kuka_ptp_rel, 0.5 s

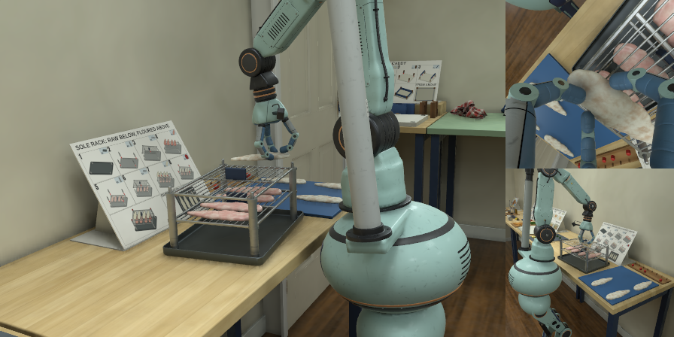R joints 10 -9 135 -5 56 -23, 237 -64 202, -17 -6 -98, 94 28 -19, 38, tips 0 -14 129, 31 15 137, -30 14 137. Torso joints 286. Base. Camera -391 1195 495, 48 -85 -23, -88 -48 -4

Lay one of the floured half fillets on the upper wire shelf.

PTP_REL {A1 -9.42, A2 2.64, A3 -2.03, A4 0.28, A5 -0.09, A6 8.02}
GRIP(23.3)
